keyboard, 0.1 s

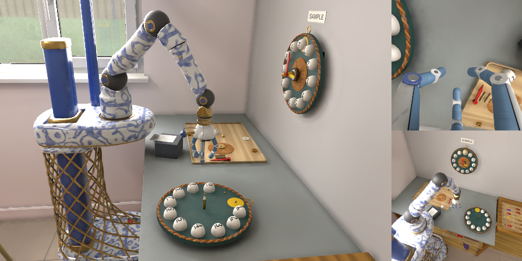R 49 575 1111, 1 100 0, 14 0 99, 49, tips 0 -32 146, 28 16 146, -28 16 147. Base. Camera 660, 1 38 92, 100 -3 0

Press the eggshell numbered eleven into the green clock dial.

> a3 f3 w23 e2
